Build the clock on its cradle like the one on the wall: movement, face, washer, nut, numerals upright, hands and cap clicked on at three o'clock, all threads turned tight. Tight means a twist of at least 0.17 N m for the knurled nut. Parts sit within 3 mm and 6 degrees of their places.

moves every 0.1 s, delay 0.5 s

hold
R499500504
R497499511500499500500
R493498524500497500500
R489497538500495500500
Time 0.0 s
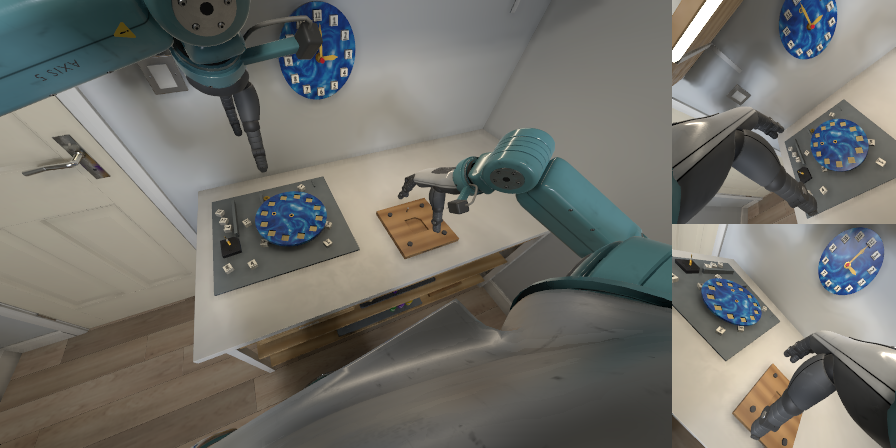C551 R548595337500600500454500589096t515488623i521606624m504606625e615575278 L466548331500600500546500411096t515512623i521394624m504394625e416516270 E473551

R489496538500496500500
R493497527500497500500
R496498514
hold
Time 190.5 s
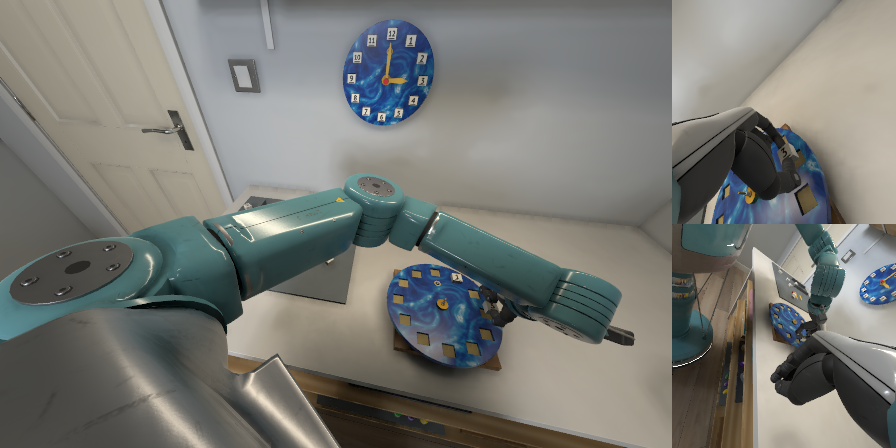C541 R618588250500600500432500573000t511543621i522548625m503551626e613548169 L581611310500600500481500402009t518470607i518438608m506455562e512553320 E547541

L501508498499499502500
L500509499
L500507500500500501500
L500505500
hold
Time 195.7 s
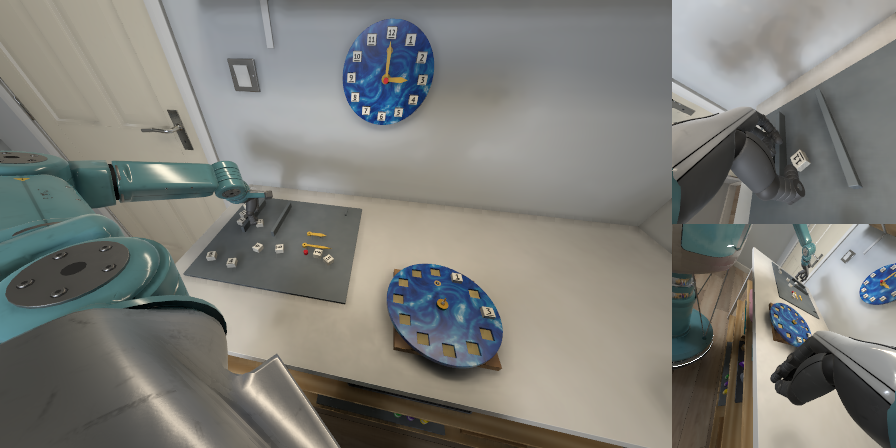C541 R618588249500600500432500573000t511543621i522548625m503551626e613548169 L436613390500600500519500402023t517480607i517427608m506457574e394539314 E547541

L500515501i500505500
L500512500i500505500
L500509499i501505500
L500505500t501498500i501505500
Lt501497500i501505500
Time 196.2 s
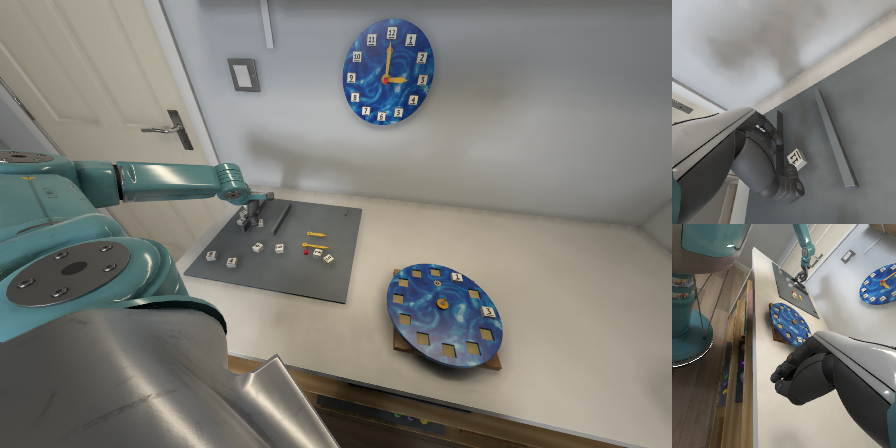C541 R618588249500600500432500573000t511543621i522548625m503551626e612548169 L436617390500600499520499402017t517476607i517431608m506457574e396540316 E547541

Lt501496500i501505500
L500499500t500500499i500501499
L500494500t500498498i500503498m500500499
L500487500t500495497i500505497m500500497
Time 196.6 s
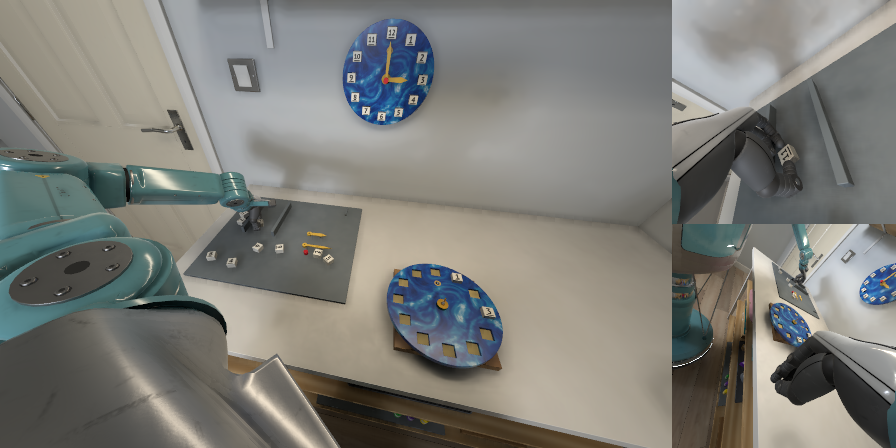C541 R618588250500600500432500573000t511543621i522548625m503551626e612548169 L436621390500600499520500402012t517474607i518436608m506457574e397540317 E547541

L502473499t501493497i501506497
L506462497500503500500m500500497
L518463492500509500500t500494498i501508497m500500497e492500489
L531472486500515500500m500500497
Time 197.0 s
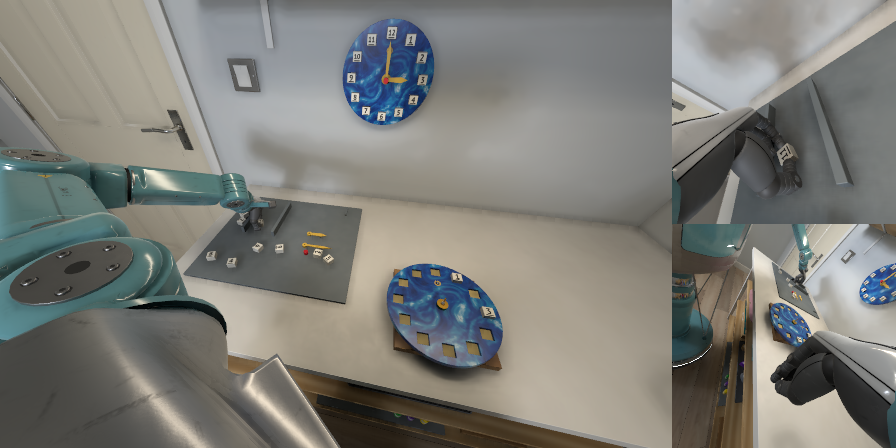C541 R618588249500600500432500573000t511543621i522548625m503551626e612548169 L436620390500600499520499402010t517473607i518438608m506457574e397540317 E547541

L544484480500521500500m500500497
L552495476500526500500
L556500474500528500500t500494497i502509496m500500497
L557500474499528500500
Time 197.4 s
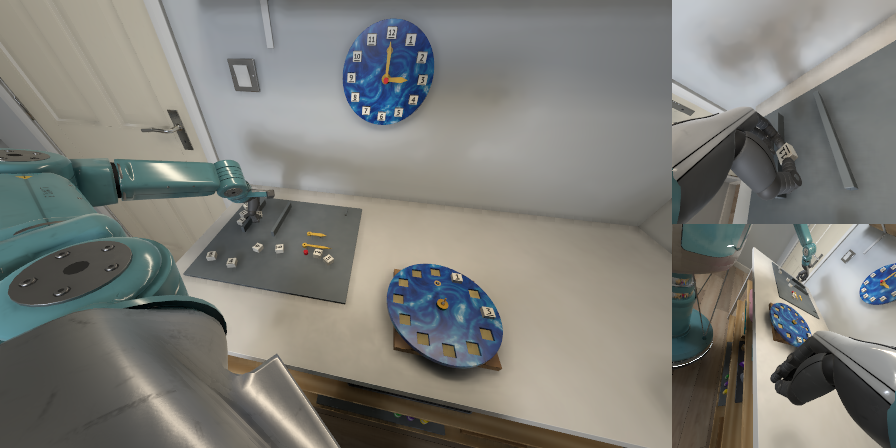C541 R618588250500600500432500573000t511543621i522548625m503551626e613548169 L440606389500600500514500401008t518470606i518438608m506457570e394539313 E547541

L557500474499528499500
L557500474500528499500m500499498
L556500474500527500500
L556501474499527500500
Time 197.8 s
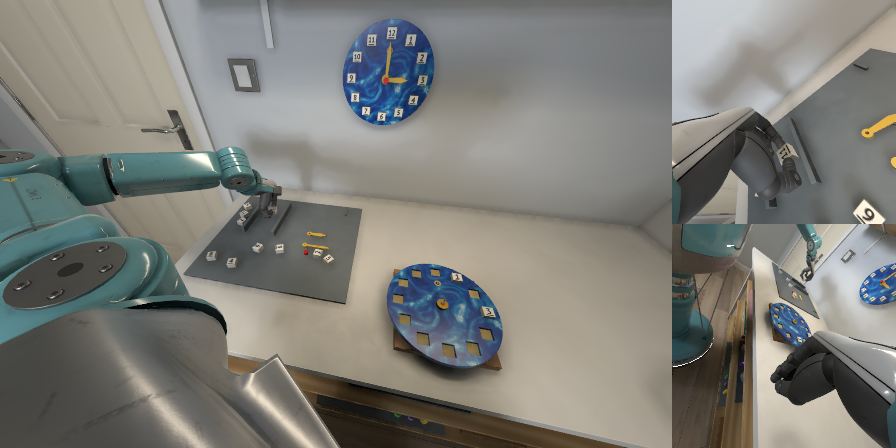C541 R618588250500600500432500573000t511543621i522548625m503551626e613548169 L461602379499600500478500402008t518471607i518438608m506457567e395539315 E547541

L556500474499528499500m500499498
L556500474500528499500
L556500475500528499500e537503526
L556500475500527500500e542500525
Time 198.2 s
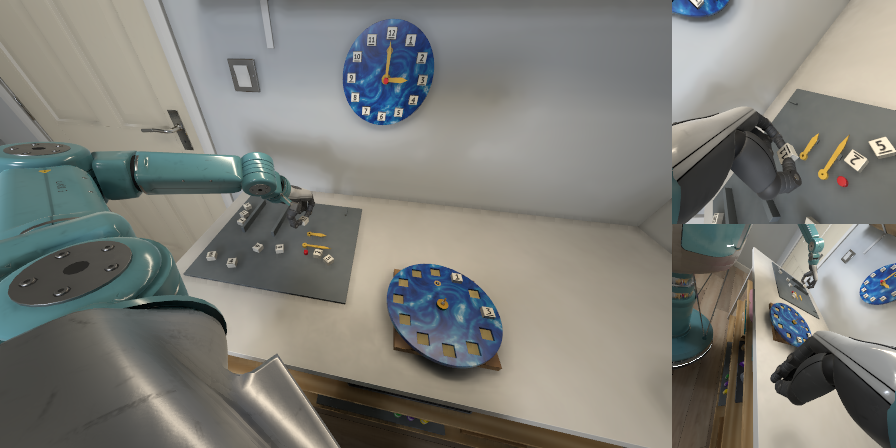C541 R618588250500600500432500573000t511543621i522548625m503551626e613548169 L485602368499600500441500419008t518470607i518438608m506456564e403540324 E547541

L556499475500527500500
L556501473500528500500
L556501474500528499500
L555503475500527499500
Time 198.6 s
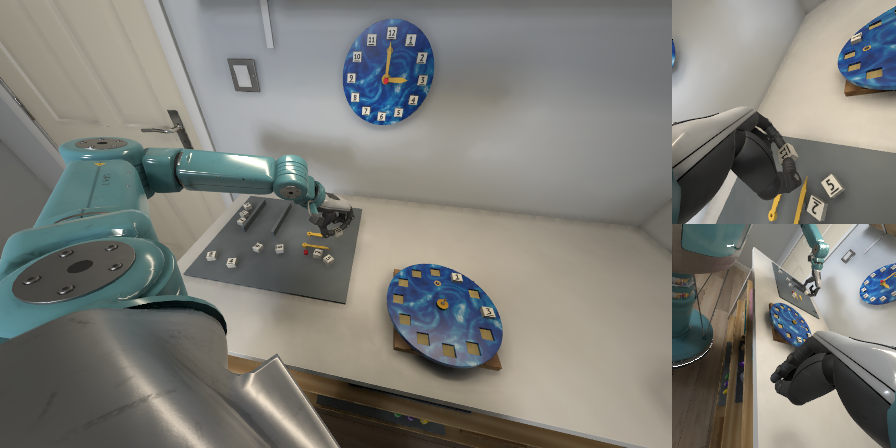C541 R618588250500600500432500573000t511543621i522548625m503551626e613548169 L506603358500600500416500446009t518470607i518438608m506455563e417542335 E547541

L548511478500523499500e551506508
L539519482500519499500e544509503
L524519489500512500500e528510500
L510513495500506500500e513505500
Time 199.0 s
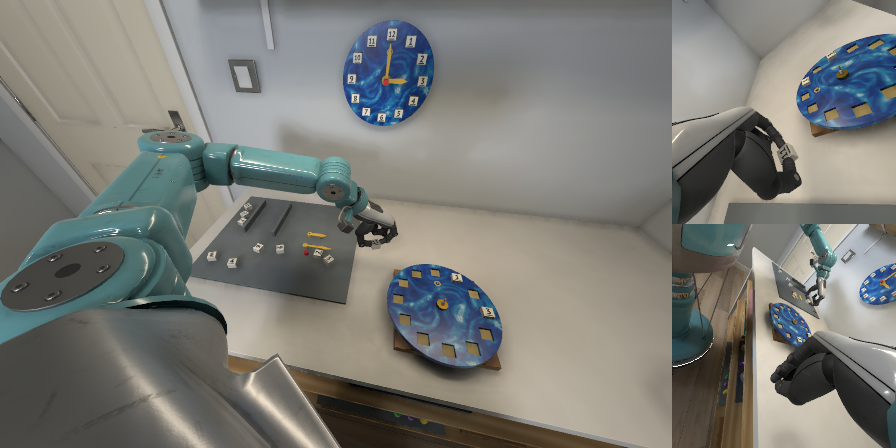C541 R618589250500600500432500573000t511543621i522548625m503551626e613548169 L534603345499600500401499490009t518470607i518438608m506455562e439543344 E547541

L502507499e503503500
L501502500500500499500e499501500
L500500500
hold
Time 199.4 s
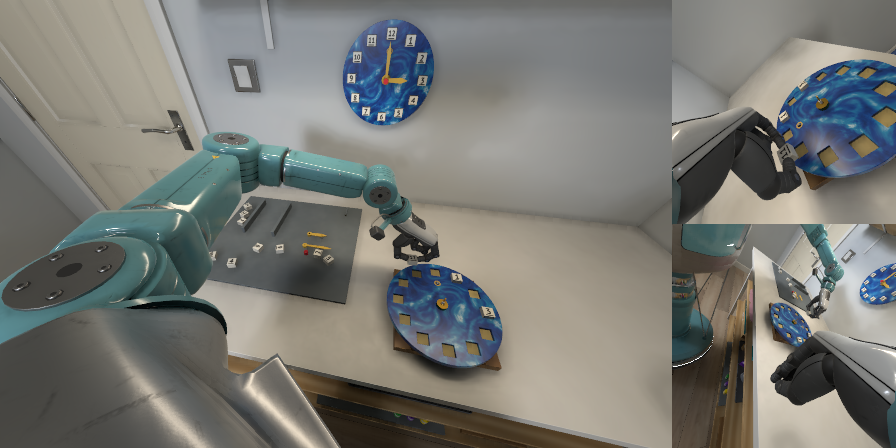C541 R618588250500600500432500573000t511543621i522548625m503551626e612548169 L551609337500600500402500518009t518470607i518438608m506455562e457547346 E547541

hold
hold
L500504500
L500507500499499501500
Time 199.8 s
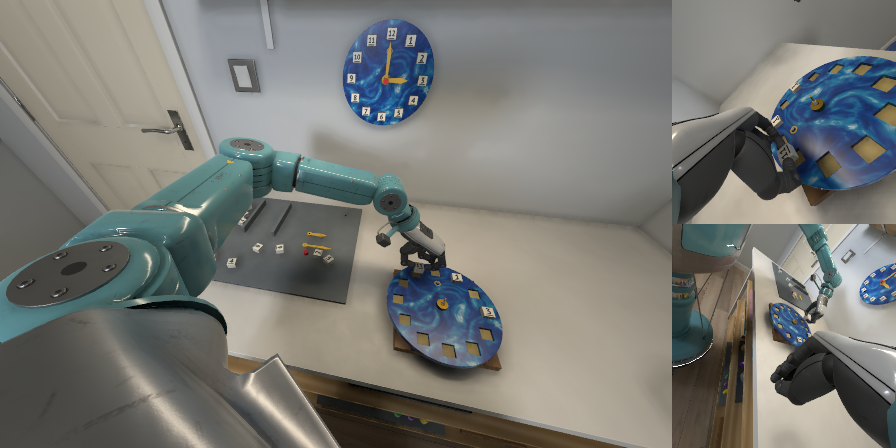C541 R618588250500600500432500573000t511543621i522548625m503551626e613548169 L551611337500600500402500520009t518470607i518438608m506455562e458547346 E547541

L500509500
L500510500499500500500
L500508500
L500505500
L500503500
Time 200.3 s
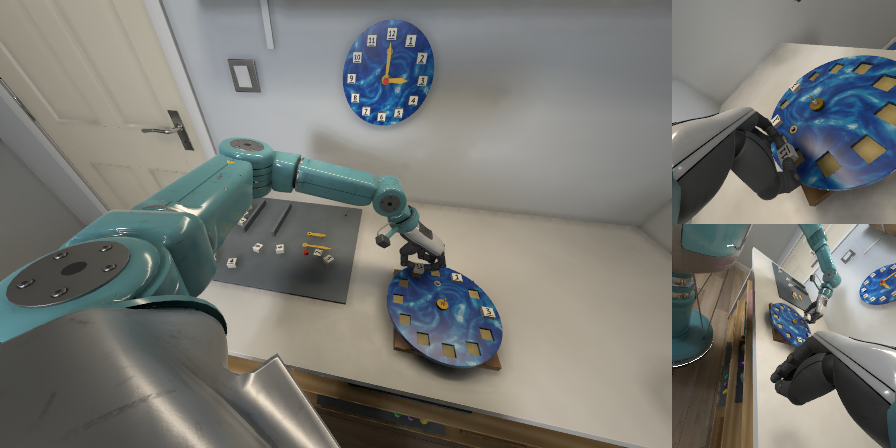C541 R618588250500600500432500573000t511543621i522548625m503551626e613548169 L551612337500600499402500519009t518470607i518438608m506455562e458548346 E547541

hold
hold
hold
hold
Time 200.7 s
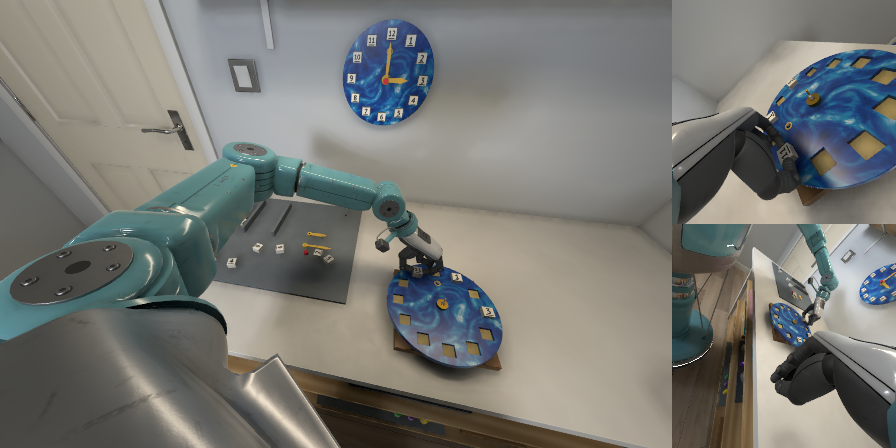C541 R618588250500600500432500573000t511543621i522548625m503551626e613548169 L551616337500600498402500519009t518470607i518438609m506455562e459549346 E547541

Lt499497499i500505498
L500500500500501500500t500499500i500501500
Lt500501500i500499500
Lt500502500i500498500
Lt500503500i500498500
L500498500t500504500i500497499
L498488501500501500500t499508499i499491499m500501504
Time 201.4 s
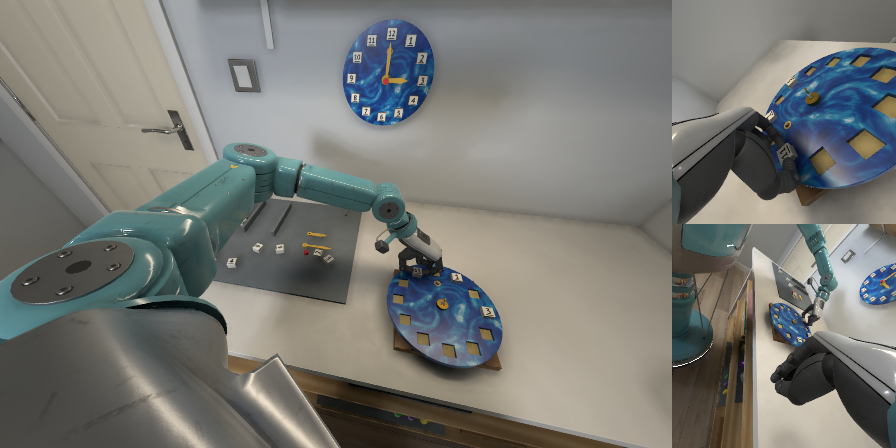C541 R618588250500600500432500573000t511543621i522548625m503551626e613548169 L551616337500600498402500519009t518470607i518438609m506455562e459550346 E547541

L493476502500503500500i499491499m500502507
L478470506500509500500m500502508
L461471510500515500500t499501500m500501507
L447481514500520500500m500499505
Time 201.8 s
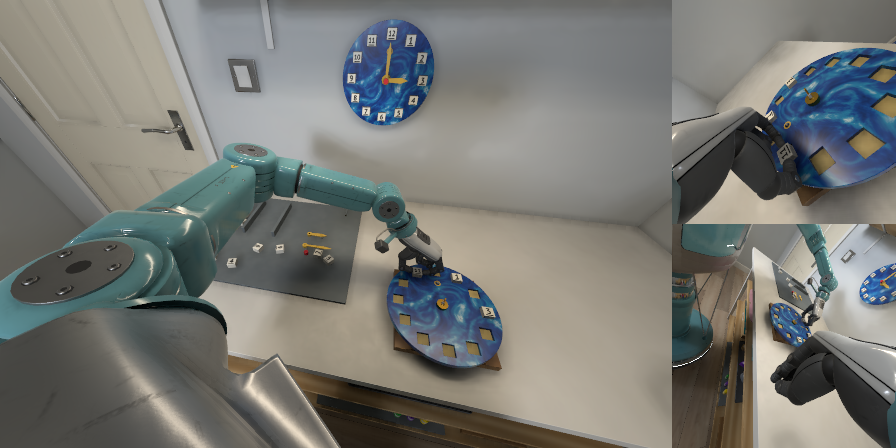C541 R618588250500600500432500573000t511543621i522548625m503551626e613548169 L551616337500600498402500520013t518473607i518435609m506455562e459550346 E547541

L438493516500523500500
L434499516500525500500i499500500m500499502
L434500517500525501500m500500501e465495490
L434501517500525501500
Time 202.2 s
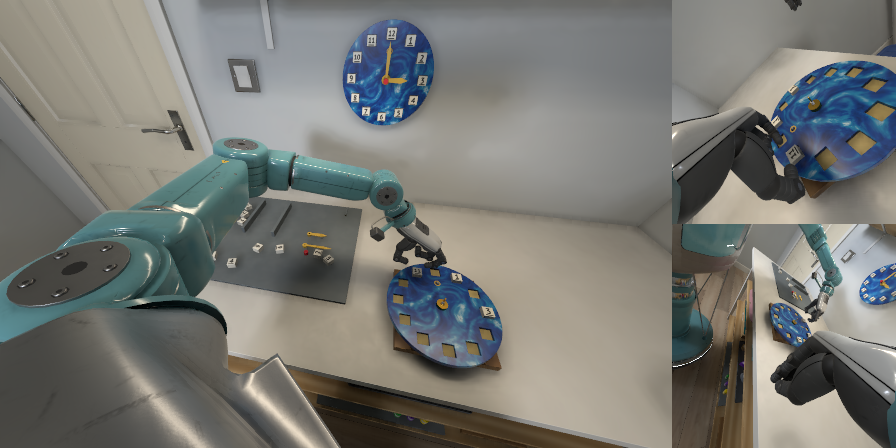C541 R618588250499600500432500573000t511543621i522548625m503551626e612548169 L545606339500600499404500529023t517480606i517427608m506457570e450546346 E547541

L434501517500525500500
L433501517499525501500
L434501517500525501500
L434503517500525501500
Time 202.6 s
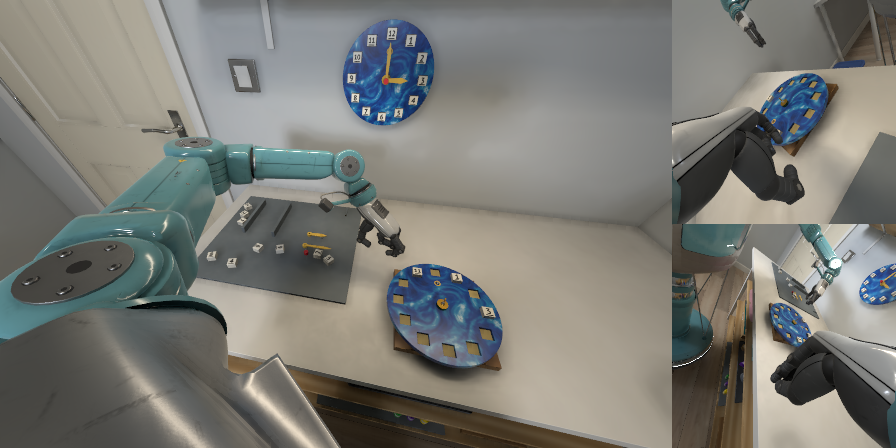C541 R618588250499600500432500573000t511543621i522548625m503551626e613548169 L515603347500600500422500563023t516480607i516426608m506456574e432545342 E547541

L435507517500525501500
L442517515500522501500
L451525513500518501500
L468523508500512501500
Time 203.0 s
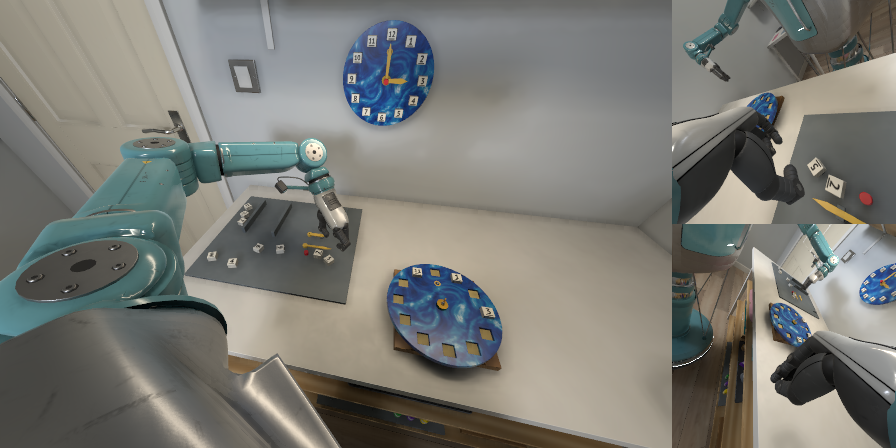C541 R618589250500600500432500573000t511543621i522548625m503551626e613548169 L491603353500600500446500584023t516480607i516426608m506456574e421544338 E547541

L485516504500506501500
L495508501
L499503500
hold
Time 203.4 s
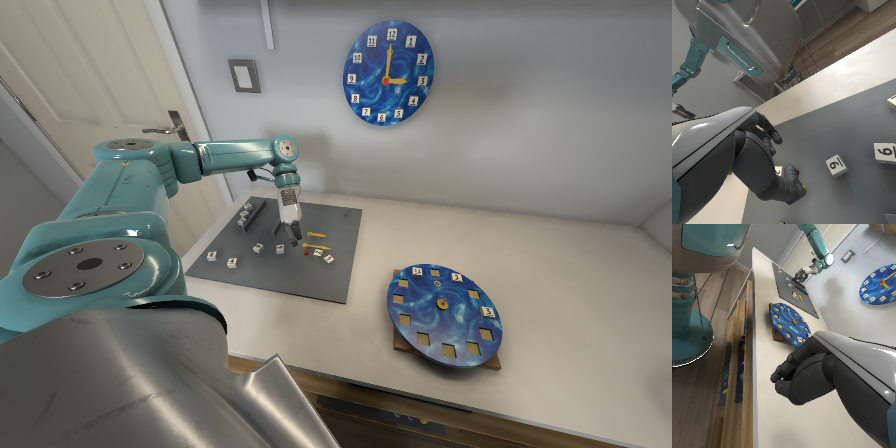C541 R618588250500600500432500573000t511543621i522548625m503551626e613548169 L465608360501600500477500597023t516480607i516426608m506456574e417544335 E547541

hold
hold
L501505500t501495500i501505500
L501511501500499500500
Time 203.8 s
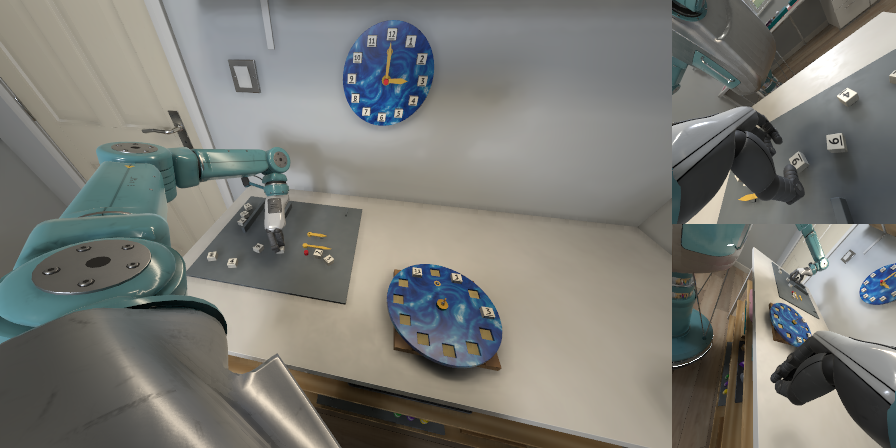C541 R618589250500600500432500573000t511543621i522548625m503551626e613548169 L459613361500600500485500599023t516480607i516426608m506456574e417545335 E547541

L501515501t501495500i501505500
L501515500500499500500i500505500
L500512500i500505500
L500509500t500499500i500505500
L500505500t500498500i501505500
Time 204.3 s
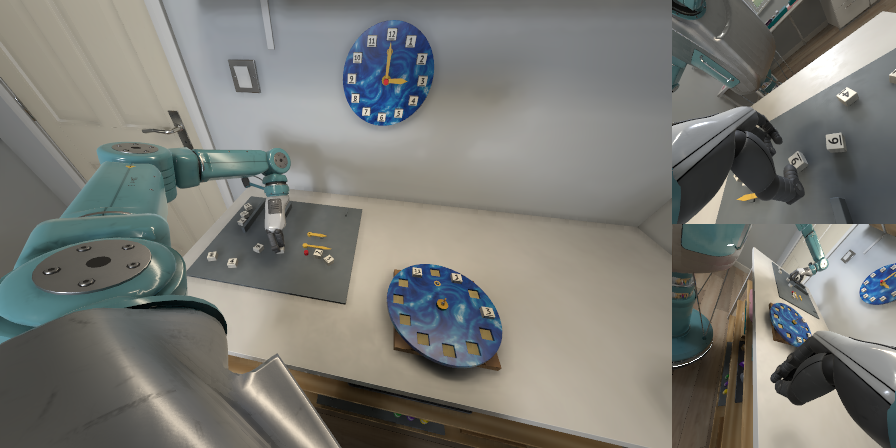C541 R618588250500600500432500573000t511543621i522548625m503551626e613548169 L459615361500600500484500599020t517478607i517428608m506456574e418545336 E547541

Lt500497500i500505500
Lt501496500i501505500
L500499500t500500499i500501499
L500494500t500497498i501503498m500500499
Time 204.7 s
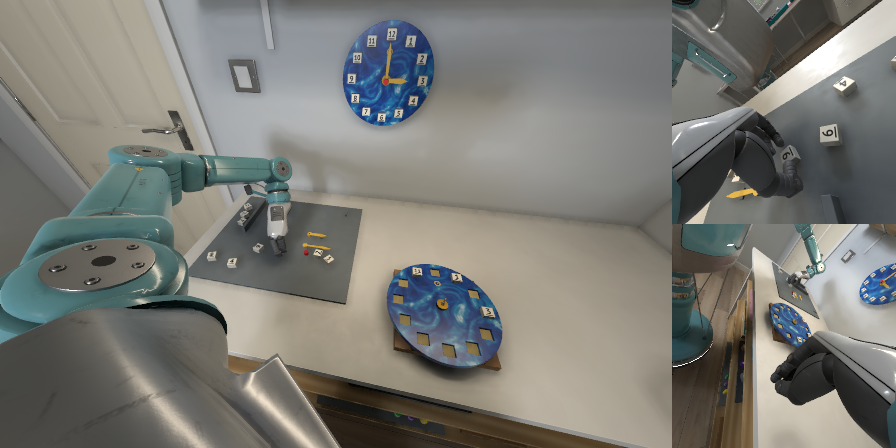C541 R618588250500600500432500573000t511543621i522548625m503551626e613548169 L459621362500600500483500599013t517474607i517434608m506456574e419547336 E547541

L502486499501499500500t500495497i501506496m500500497
L509471495500496500500t500493498
L519460489500491500500t500493498i501508497m500500497
L535463481500484500500m500500497
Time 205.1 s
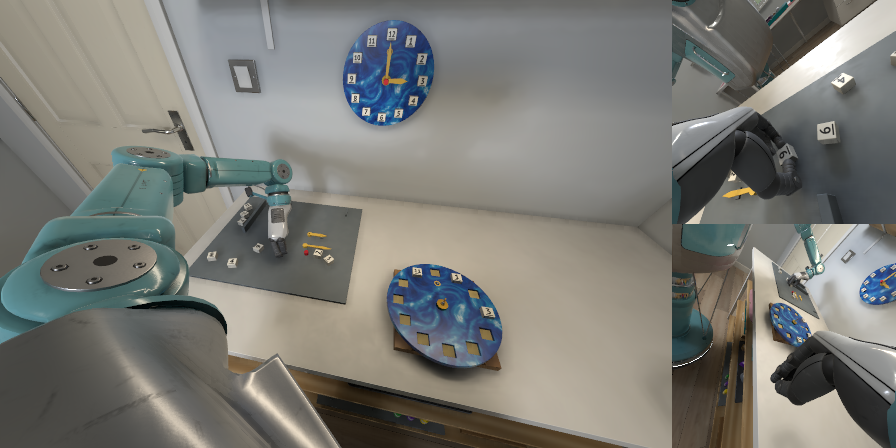C541 R618588250500600500432500573000t511543621i522548625m503551626e613548169 L459621361500600500483500599010t518472607i518438609m506456574e419547336 E547541

L548474474500478500500m500500497
L555487470499475500500m500500497
L558496468499474499500
L559500468499473499500i502509496m500500497e508499506
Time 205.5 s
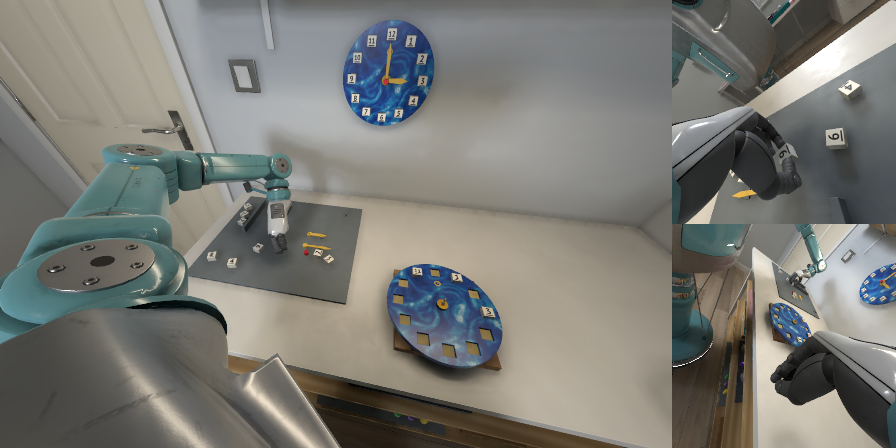C541 R618588250500600500432500573000t511543621i522548625m503551626e613548169 L464610359500600501477499597008t518471607i518438608m506456571e416544335 E547541

L559500468500473499500
L559500468500473499500
L559501468500473499500m500499497
L559502468500473499500
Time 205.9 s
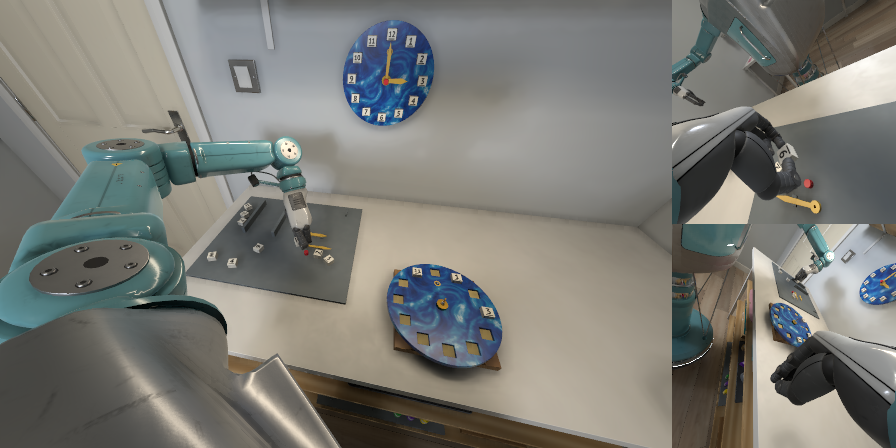C541 R618589250500600500432500573000t511543621i522548625m503551626e613548169 L486603347499600501445499583008t518470607i518438609m506456568e416543334 E547541

L558504469500474499500
L552512472500477498500
L543519476500481498500e541510510
L528520484500487499500e529508506
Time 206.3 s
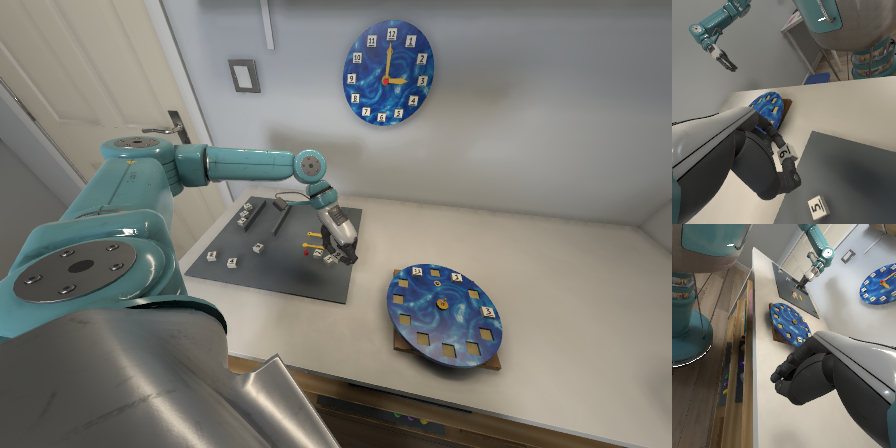C541 R618588250500600500432500573000t511543621i522548625m503551626e613548169 L508603335499600500420499560008t518470607i518438609m506456565e424544339 E547541

L514515492500494499500
L504508498500498499500
hold
L500501500
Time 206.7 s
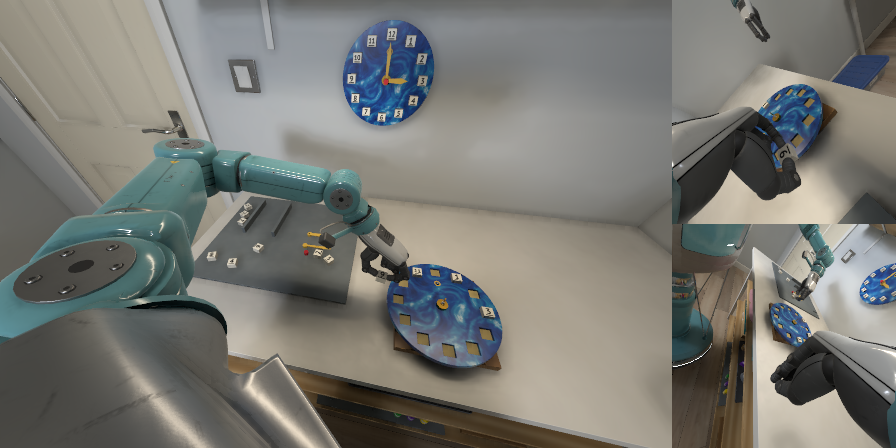C541 R618588250500600500432500573000t511543621i522548625m503551626e612548169 L530606322499600500404499528009t518470607i518438609m506455563e440548344 E547541

hold
hold
hold
L501504500499499499500
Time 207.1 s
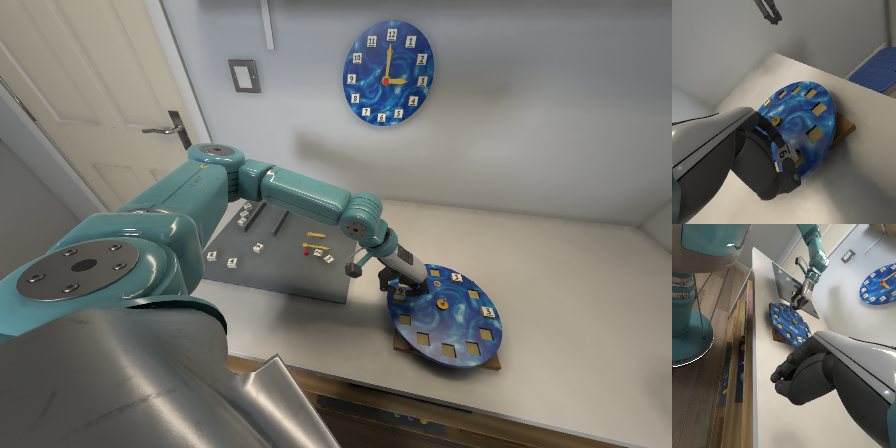C541 R618589250500600500432500573000t511543621i522548625m503551626e613548169 L536611319500600500402500519009t518470607i518438609m506455563e444549345 E547541

L501507500498497498500
L501509500
L500510500
L500508500
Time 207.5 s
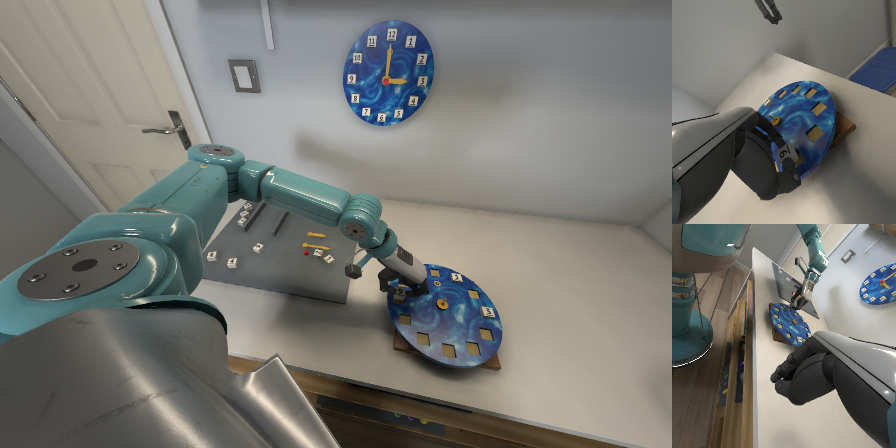C541 R618589250500600500432500573000t511543621i522548625m503551626e613548169 L536611319500600500402500519009t518470607i518438609m506455563e444550345 E547541

L500506501
hold
L500501500
hold
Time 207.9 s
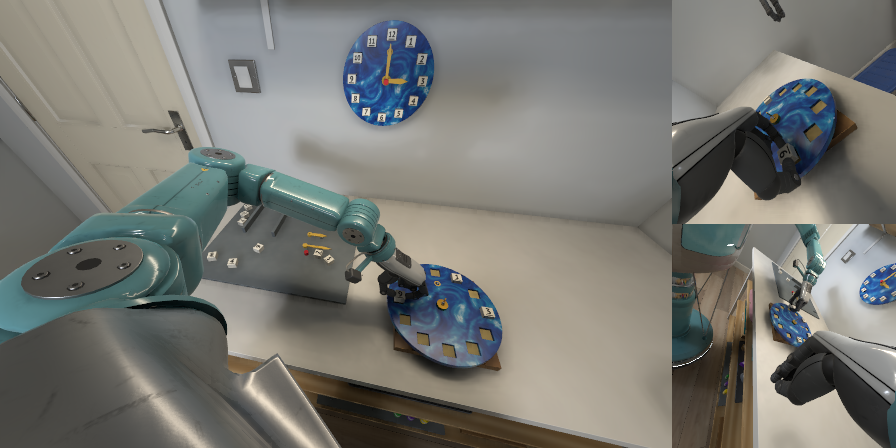C541 R618589250500600500432500573000t511543621i522548625m503551626e613548169 L536615319502600498401502516009t518470607i518438609m506455563e444552344 E547541

hold
hold
Lt500497499i500505498
L500500500500501500500t500501500i500501500
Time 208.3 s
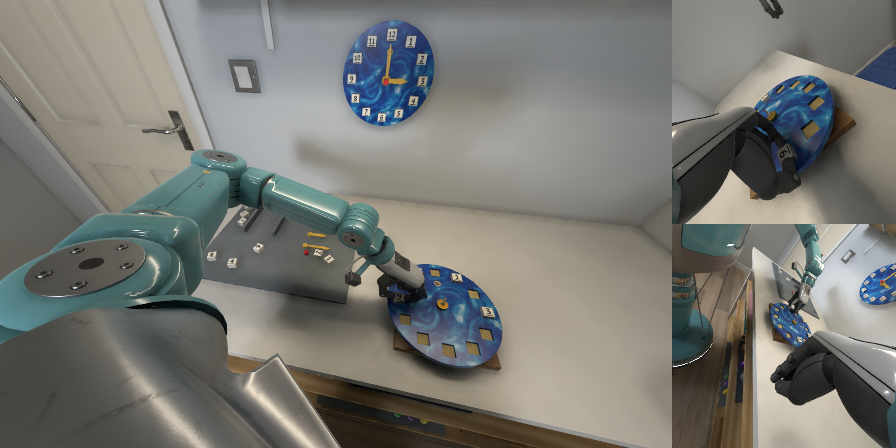C541 R618589250500600500432500573000t511543621i522548625m503551626e613548169 L536616319502600498401502516009t518470607i518438609m506455563e444552344 E547541

Li500499500
Lt500502500i500498500
Lt500502500i500497500
L500499500t500503500i500497500
L498490500t499508500i499490499m500501504
L494479502m500502507
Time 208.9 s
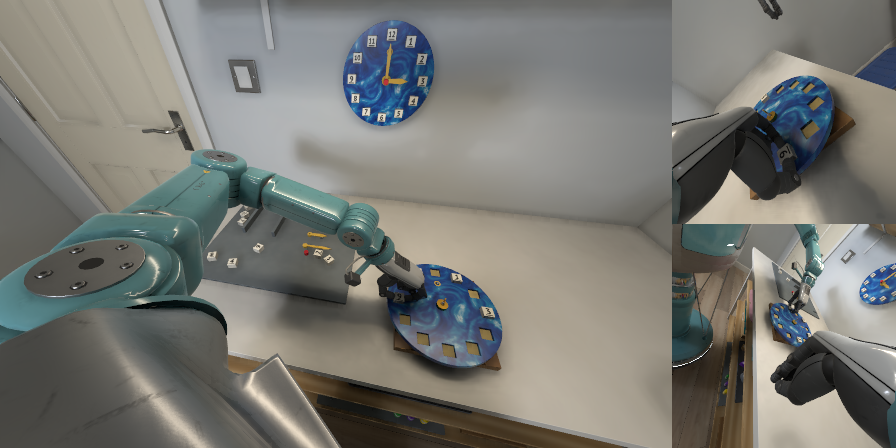C541 R618589250500600500432500573000t511543621i522548625m503551626e613548169 L536616319502600498402502517010t518471607i518437609m506455563e444552344 E547541

L480471506500498500500t499505499m500502508
L463469510500497500500m500500506
L448479514500496500500m500499505
L438491517500496501500i499500500
L434498518500495501500
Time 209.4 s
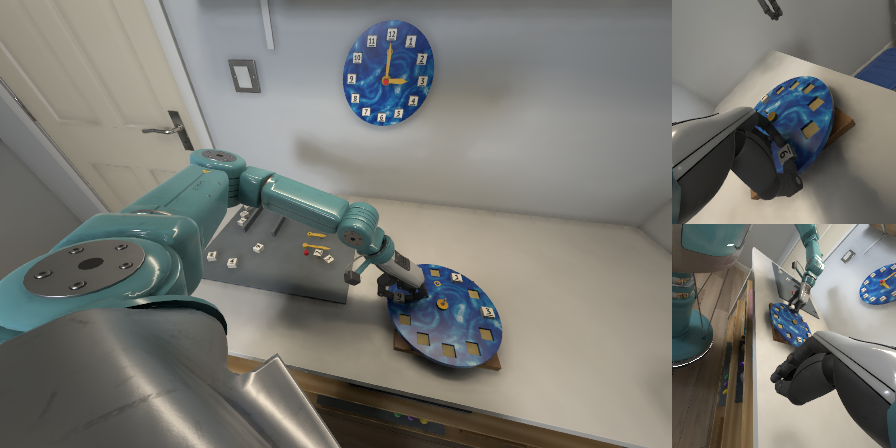C541 R618589250500600500432500573000t511543621i522548625m503551626e612548169 L535612320502600498402502517021t517478607i517428608m506456566e442550344 E547541

L433500518500495501500
L433501518500495501500e447487450
L433501518500496501500e454489447
L433500518500496501500e462492446
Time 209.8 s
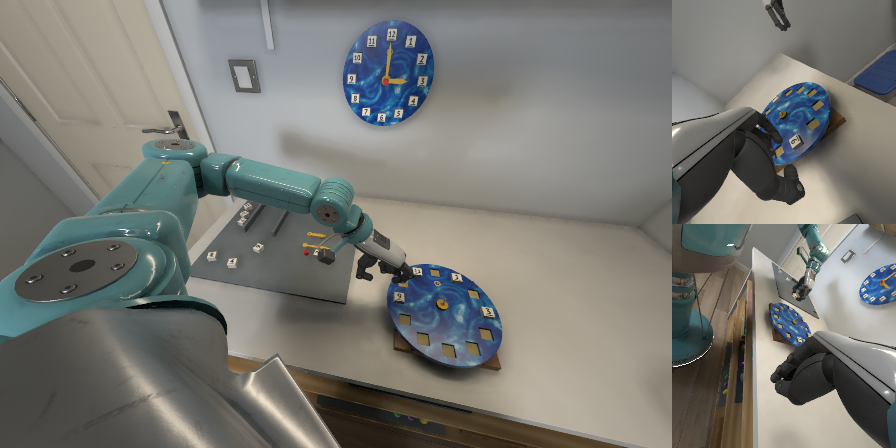C541 R618589250499600500432500573000t511543621i522548625m503551626e613548169 L518603324502600499401502512024t517480606i517426608m506457573e419544336 E547541

L433500519500495501500e471495449
L433501519500495501500
L434501519500495501500
L433503518501496501500
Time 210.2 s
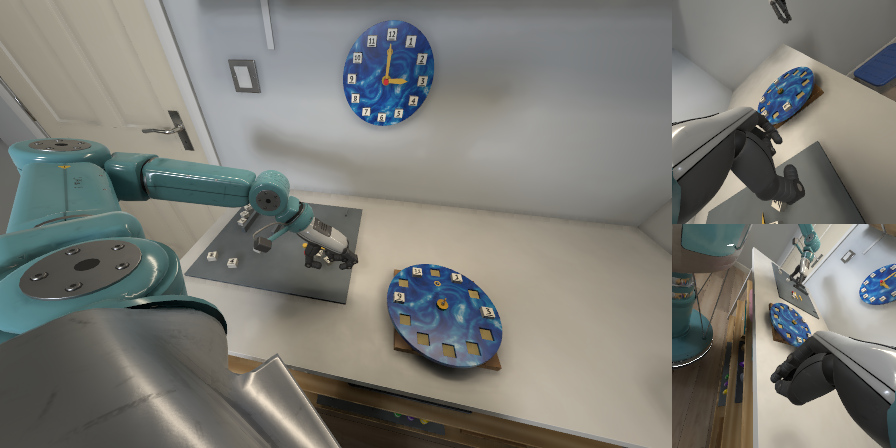C541 R618588250499600500432500573000t511543621i522548625m503551626e613548169 L489603332502600499400502505024t516480606i516426608m506456574e395537315 E547541

L435507518501496502500
L442516516500496502500e496511485
L453525513500497501500e498513493
L471523508500498501500
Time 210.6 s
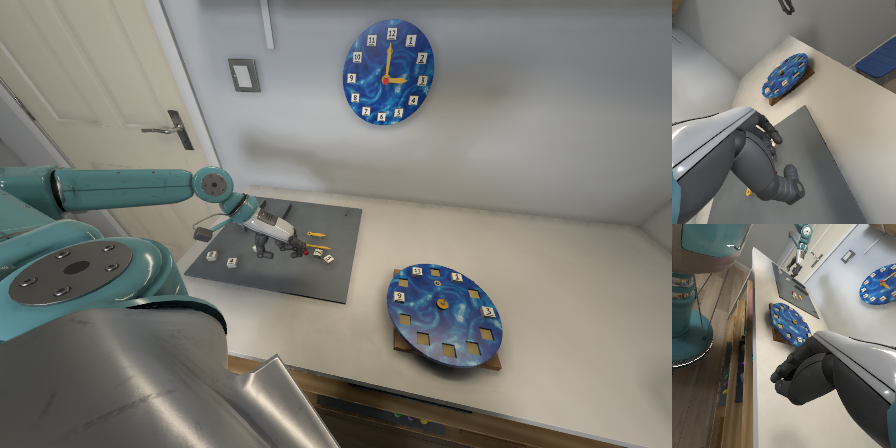C541 R618588250499600500432500573000t511543621i522548625m503551626e612548169 L457602341502600499400502497024t516480606i516426608m506456574e385536294 E547541

L486515504
L496507502
hold
hold
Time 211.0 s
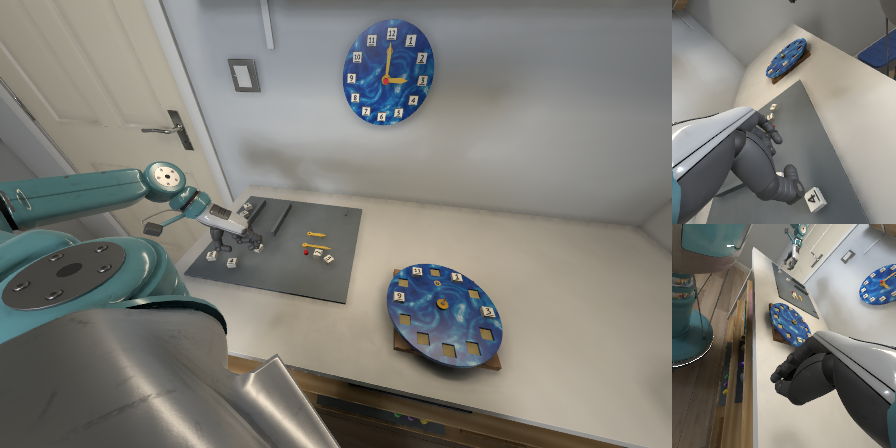C541 R618588250500600500432500573000t511543621i522548625m503551626e612548169 L434607347501600500400501491024t516480606i516426608m506456574e382540286 E547541

hold
hold
L501505501500501500500t501495500i501505500
L501511501501502500500
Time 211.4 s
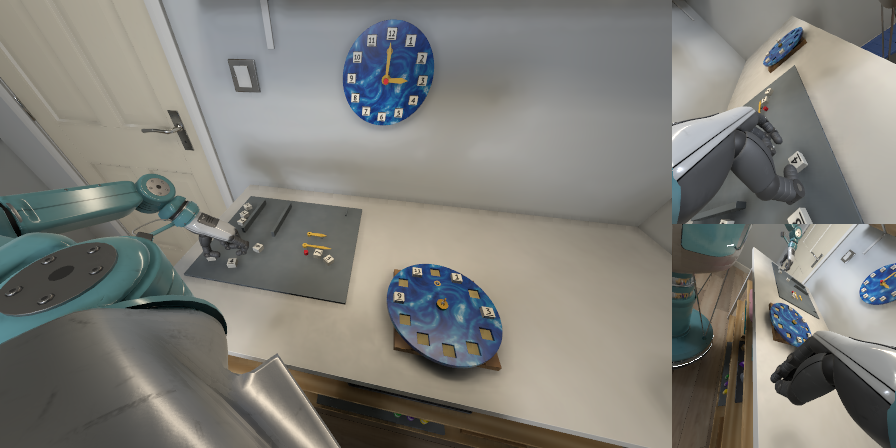C541 R618588250500600500432500573000t511543621i522548625m503551626e612548169 L428613349500600500400500490024t516480606i516426608m506456574e383541287 E547541

L500515502501502500500i501505500
L500515502500502500500t500497500i500505500
L500512501i501505500
L500509500i501505500
Lt500498500i501505500
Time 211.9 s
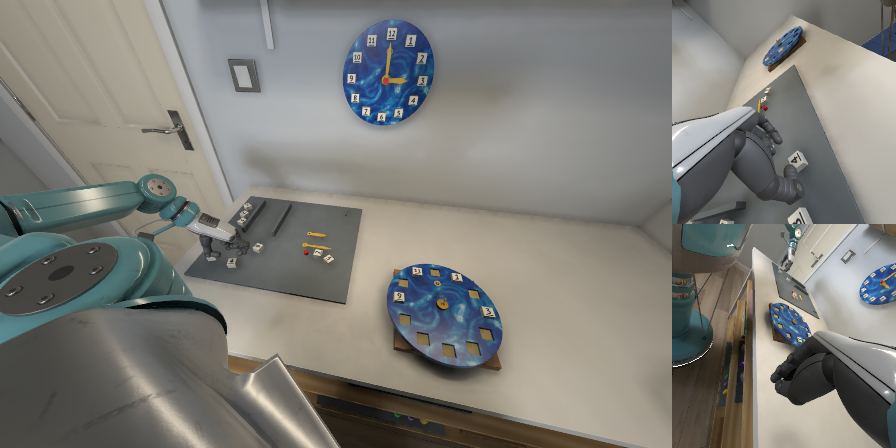C541 R618588250500600500432500573000t511543621i522548625m503551626e613548169 L429615349500600500400500491021t517478606i517428608m506456574e383542288 E547541

Lt500497500i500505500
Lt500496500i500505500
Lt500500499i500501499
L500495500t501498499i501503498m500500499
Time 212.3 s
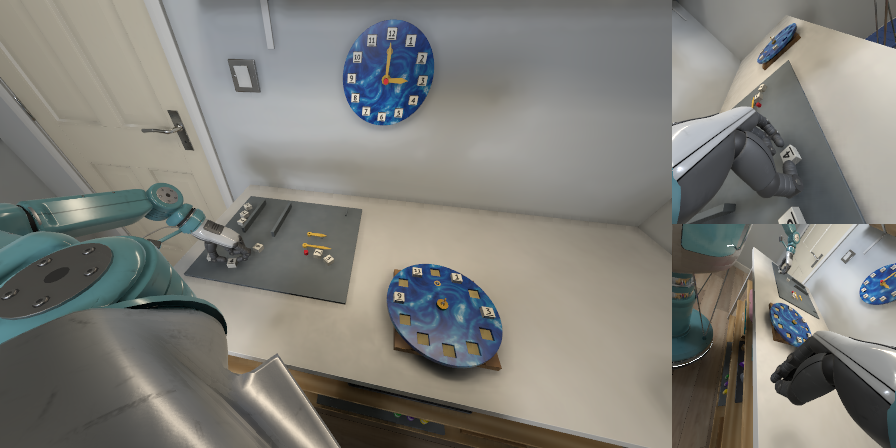C541 R618588250500600500432500573000t511543621i522548625m503551626e613548169 L429621350500600500400500493013t517474606i518435608m506456574e384544290 E547541

L502487499t501495497i501506496m500500497
L509473497t501493498
L518463494500501500500t500493498i501508497m500500497
L535464488500502500500m500500497
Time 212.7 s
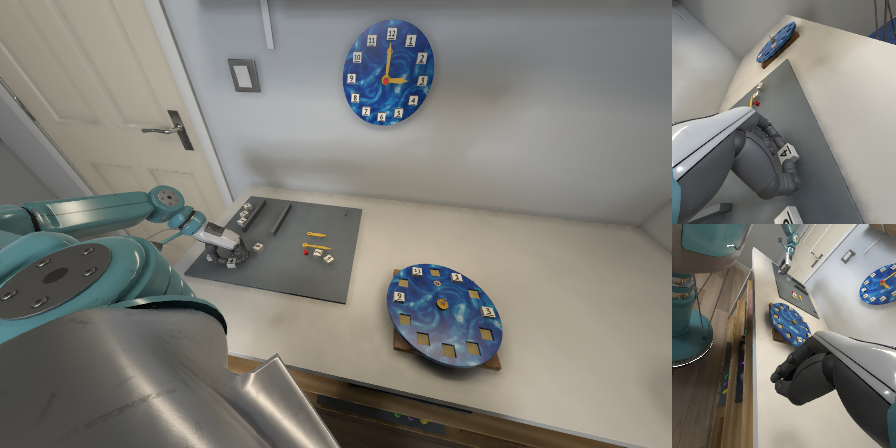C541 R618588250500600500432500573000t511543621i522548625m503551626e613548169 L429621350500600500400500493010t517472607i518438609m506456574e384544290 E547541

L549472484500503500500m500500497
L558484481500503500500t500494497i502509496m500500497
L562494479500503499500e507496523
L563499479499503499500m500500497e511499532
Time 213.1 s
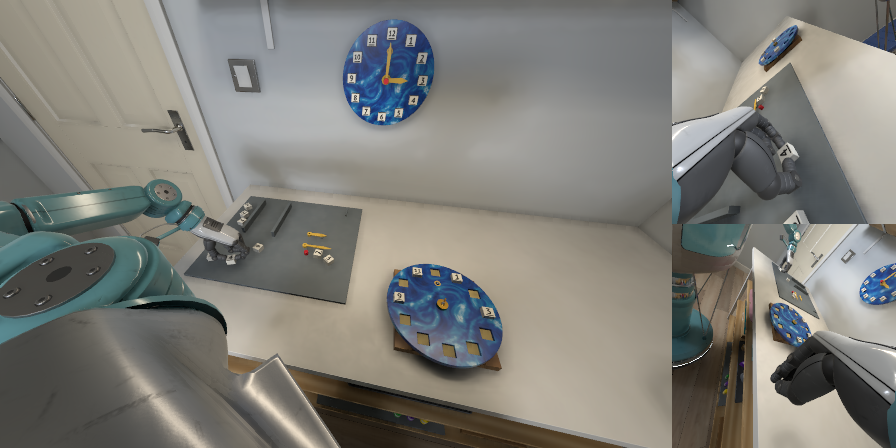C541 R618588250500600500432500573000t511543621i522548625m503551626e613548169 L431613349500600500400500493009t518471606i518438608m507456571e383540288 E547541

L563500479499503499500e515499539
L563501479500503499500e522502545
L563500479500503499500m500500497e528507549
L562500479500503500500e536513552
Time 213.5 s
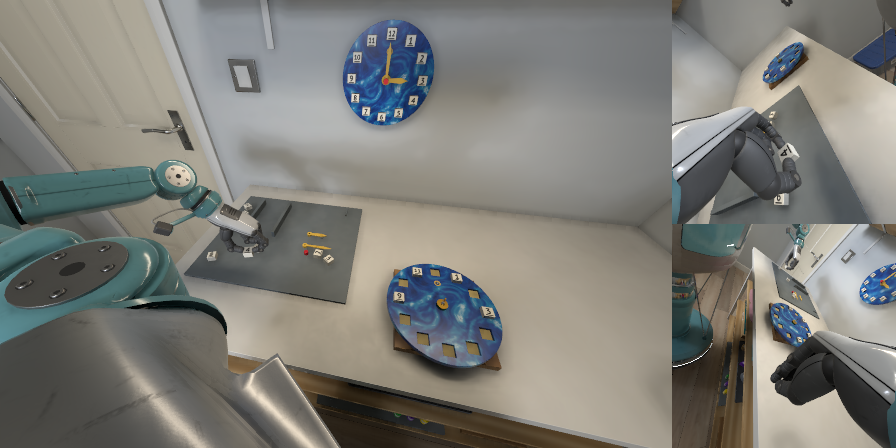C541 R618588250500600500432500573000t511543621i522548625m503551626e612548169 L453603342499600501400499497008t518471607i518438609m507456568e385535294 E547541

L563499479500503500500
L563500479500502499500
L562500479500502499500
L562500479500503499500
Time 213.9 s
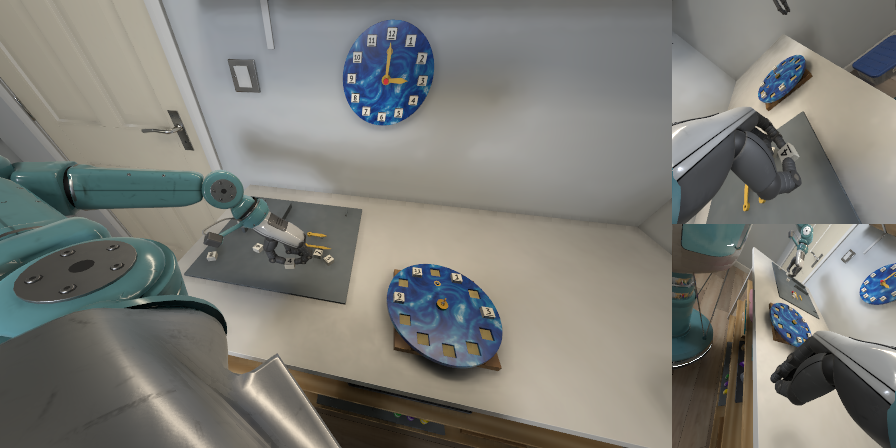C541 R618588250500600500432500573000t511543621i522548625m503551626e613548169 L480603332500600500400500503008t518470607i518438609m507456565e394536313 E547541

L563500479500503499500
L563500479500503499500
L563500478500503500500e573508516
L563500478500503500500e573505508
